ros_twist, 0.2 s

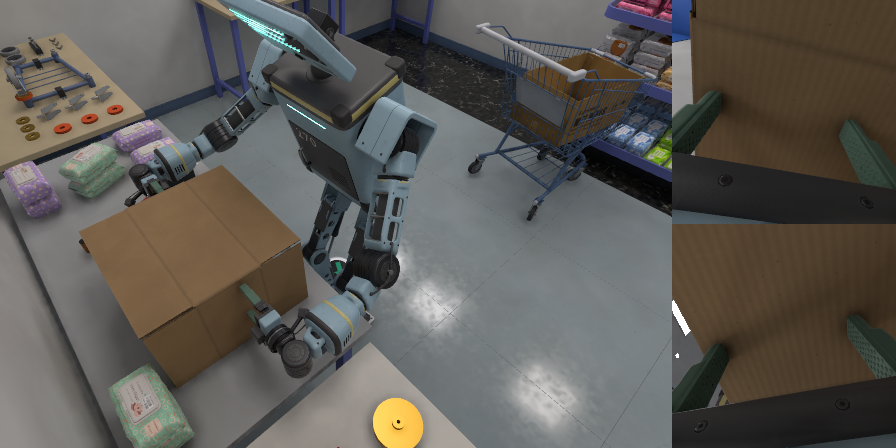R 532 -240 186, 3 100 2, 1 2 -100, 110. L 539 224 184, -2 -100 0, 1 0 -100, 110. Base. Camera 753 810 1098, -46 -51 -73, -74 67 -1

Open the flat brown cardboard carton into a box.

right_twist: {linear: {x: 0.007, y: -0.007, z: 0.121}, angular: {x: 0.00, y: 0.29, z: 0.00}}
right_gripper: {position: 0.110}
left_twist: {linear: {x: 0.009, y: -0.018, z: 0.120}, angular: {x: 0.01, y: 0.31, z: 0.00}}
left_gripper: {position: 0.110}
cmd_vel: {linear: {x: 0.000, y: 0.000}, angular: {z: 0.00}}
